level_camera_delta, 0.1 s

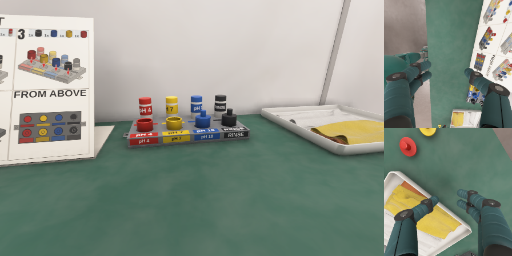R 480 93 297, 0 100 -1, -54 -1 -84, 34, tips 0 -26 145, 12 25 147, -12 25 147. L -299 -154 117, -1 100 0, -20 0 98, 64, tips 0 41 145, 12 -40 147, -12 -40 147. Base. Head -12 20. Camera 998, 0 34 94, 100 0 0

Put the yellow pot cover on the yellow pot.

R538503488500500500501t500500500i500500500m500500500 L500500500500500500501t500500500i500500500m500500500 B500500500
